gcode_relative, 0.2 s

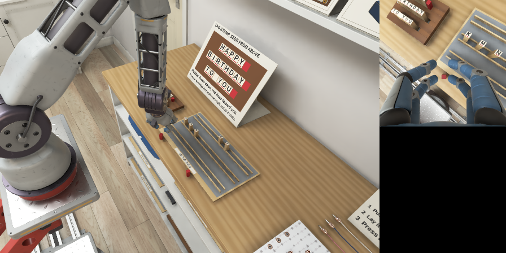R 617 136 76, 27 36 -89, 61 -78 -13, 21, tips 18 -19 147, 18 18 147, -18 18 147, -18 -18 147. Base. Camera 294 -554 834, 38 59 -72, 85 -53 1

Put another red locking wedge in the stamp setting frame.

G91 G1 X-1.3 Y0.5 Z-16.0 A0.0 B0.0 C-1.0 S21.3
